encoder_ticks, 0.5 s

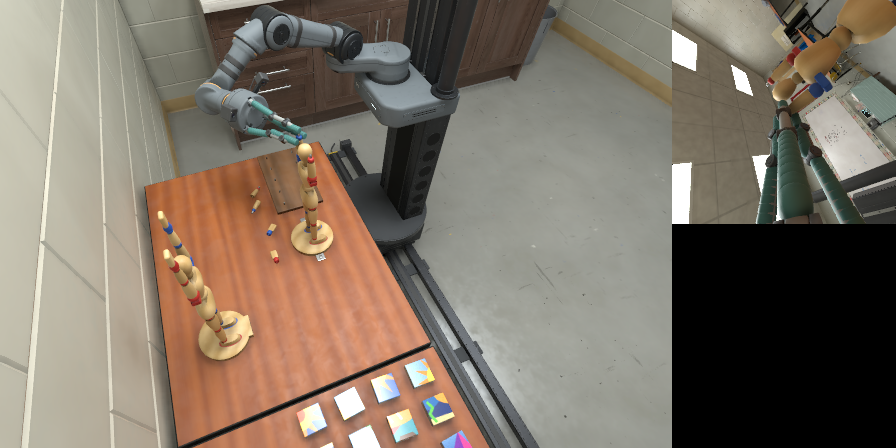R joints 18 -38 57 70 44 125 -79, 493 371 351, -51 86 8, -6 6 -100, 16. Torso joints 692. Base. Camera 666 1049 920, -23 -56 -79, -93 37 0
2247,1611,2692,2849,2547,3472,1144,16,692,0,0,2048

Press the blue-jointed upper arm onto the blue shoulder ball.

2247,1610,2688,2847,2543,3477,1144,0,691,0,0,2048
